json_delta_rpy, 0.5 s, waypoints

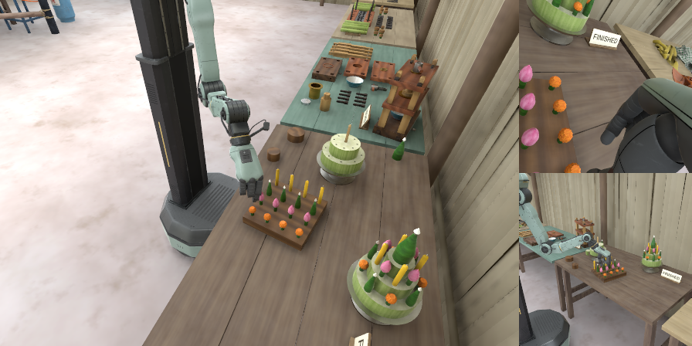R 530 -384 149, 0 0 -100, 70 -71 0, 21, tips 20 28 149, 20 83 150, 8 53 90, -14 48 80. Base. Camera 864 -994 847, -34 67 -66, 88 47 2

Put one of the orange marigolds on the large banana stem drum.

{"arm": {"position": {"x": 0.8, "y": 0.5, "z": -17.0}, "rotation": {"roll": -0.1, "pitch": -0.1, "yaw": 0.0}, "thumb": {"thumb_x": -0.1, "thumb_y": 0.7, "thumb_z": 0.0}, "index": {"index_x": -0.3, "index_y": 0.4, "index_z": 0.0}, "middle": {"middle_x": -0.1, "middle_y": 0.4, "middle_z": -0.3}, "ring": {"ring_x": 0.1, "ring_y": 0.6, "ring_z": 0.4}}}
